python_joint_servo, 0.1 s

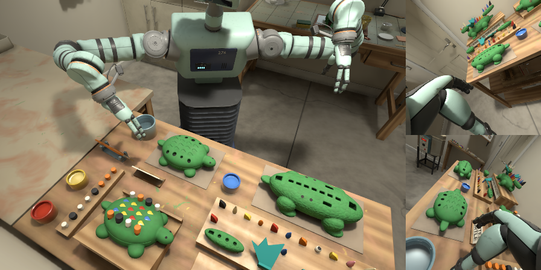R joints 61 92 -22 110 135 -86 30, 503 -284 127, -18 10 -98, 80 60 -9, 81, tips 13 -10 103, 20 89 104, 5 90 105. L joints 28 87 40 128 139 -132 90, 410 358 206, 0 0 -100, -100 0 0, 81, tips 13 10 103, 18 -89 104, 3 -90 105. Torso joints 113. Base. Camera 1004 -112 632, -67 6 -74, 7 100 2
right.servo_j([1.072, 1.602, -0.392, 1.923, 2.349, -1.506, 0.532])
right.gripper.move(0.081)
right.move_thumb(0.013, -0.010, 0.103)
right.move_index(0.020, 0.089, 0.104)
right.move_middle(0.005, 0.090, 0.105)
left.servo_j([0.485, 1.527, 0.706, 2.236, 2.433, -2.296, 1.577])
left.gripper.move(0.081)
left.move_thumb(0.013, 0.010, 0.103)
left.move_index(0.018, -0.089, 0.104)
left.move_middle(0.003, -0.090, 0.105)
torso.move(0.113)
base.move(0.000, 0.000, 0.000)

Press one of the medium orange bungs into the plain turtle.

right.servo_j([1.276, 1.620, -0.673, 1.841, 2.366, -1.383, 0.341])
left.servo_j([0.483, 1.522, 0.702, 2.239, 2.428, -2.294, 1.575])
torso.move(0.115)
